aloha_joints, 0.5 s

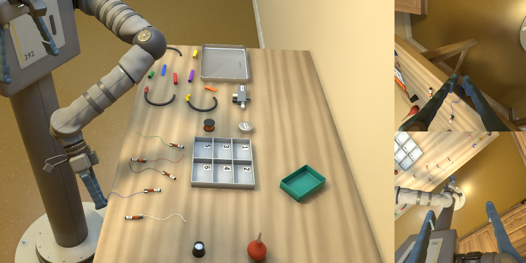R joints 129 52 -83 119 -103 141 -160, 330 -220 457, 0 0 -100, 1 -100 0, 124. L joints 83 -11 -122 102 -164 85 -29, 412 -166 -16, 52 -17 -83, -55 67 -49, 12. Camera 1040 -730 944, -37 67 -64, 86 50 3
[1.445, -0.184, -2.127, 1.773, -2.866, 1.487, -0.503, 0.10, 2.257, 0.911, -1.451, 2.070, -1.797, 2.456, -2.786, 1.00]

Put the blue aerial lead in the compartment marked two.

[1.443, -0.183, -2.129, 1.772, -2.868, 1.485, -0.502, 0.00, 2.257, 0.911, -1.451, 2.070, -1.797, 2.455, -2.786, 1.00]
